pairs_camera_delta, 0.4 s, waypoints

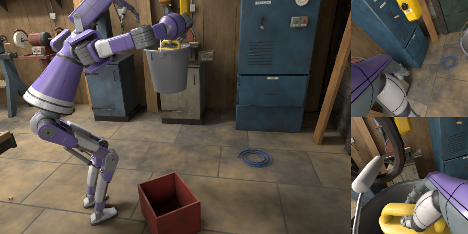R -26 -441 1492, -62 48 62, 51 -35 78, 14, tips 15 30 124, 21 65 126, 4 53 125, -12 53 122. L -302 -637 1687, 6 91 40, -84 26 -47, 96, tips 15 12 123, 21 -106 124, 4 -106 125, -13 -107 122. Camera 1301, -6 -91 -41

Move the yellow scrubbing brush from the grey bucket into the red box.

R: position x=+10 y=-41 z=-15 rotation rx=-5.8 ry=+17.3 rz=-0.2 grip=-13 thumb thumb_x=+1 thumb_y=+8 thumb_z=-2 index index_x=+1 index_y=-6 index_z=-1 middle middle_x=+0 middle_y=-2 middle_z=-1 ring ring_x=+0 ring_y=+1 ring_z=+0 | L: position x=+0 y=+0 z=+0
